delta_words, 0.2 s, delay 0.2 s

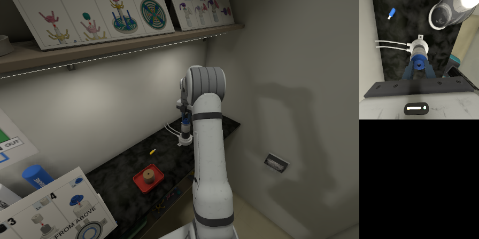R 40 544 700, 0 100 0, 84 0 -54, 27. Base. Camera 726, 0 61 79, 100 0 0

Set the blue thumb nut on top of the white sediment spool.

R down 7 away 1 cw 23 close 12 B500500500
